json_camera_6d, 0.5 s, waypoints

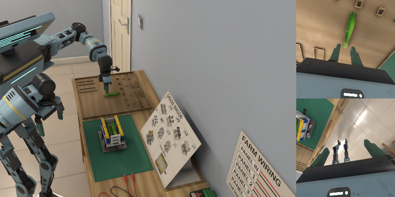R -412 113 1321, -4 81 59, -42 52 -74, 110. L -274 -57 2026, -5 80 59, 33 57 -75, 32. Base. Camera 1220, 5 -81 -59
{"right": {"position": [-0.412, 0.113, 1.321], "rotation": [0.905, 0.282, -0.318, -0.423, 0.522, -0.741], "gripper": 0.110}, "left": {"position": [-0.274, -0.057, 2.026], "rotation": [0.941, -0.161, 0.297, 0.334, 0.573, -0.748], "gripper": 0.032}, "base": [0.000, 0.000, 0.000]}

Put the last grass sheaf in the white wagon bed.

{"right": {"position": [-0.412, 0.113, 1.321], "rotation": [0.905, 0.282, -0.318, -0.423, 0.521, -0.741], "gripper": 0.110}, "left": {"position": [-0.275, -0.030, 2.045], "rotation": [0.942, -0.161, 0.295, 0.333, 0.572, -0.749], "gripper": 0.032}, "base": [0.000, 0.000, 0.000]}
